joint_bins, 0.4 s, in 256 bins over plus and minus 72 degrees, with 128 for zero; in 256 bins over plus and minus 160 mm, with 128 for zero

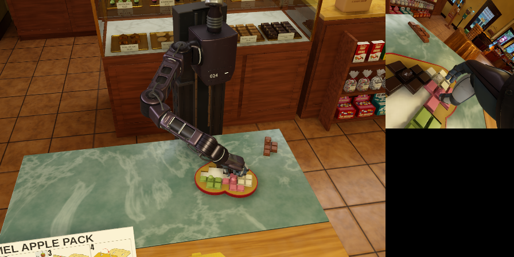R joints 81 45 -92 76 121 -52 -54, 558 -142 56, -1 10 -100, 32 94 9, 34, tips 13 14 104, 20 61 105, 6 61 105, -8 35 50, -18 34 46. Torso joints 646. Camera 1318 -619 1007, -71 29 -64, 38 93 0

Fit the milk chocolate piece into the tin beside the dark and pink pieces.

148 127 100 171 75 161 220 99 128 129 127 128 128 128 128 128 128 128 128 129 129 128 128 129
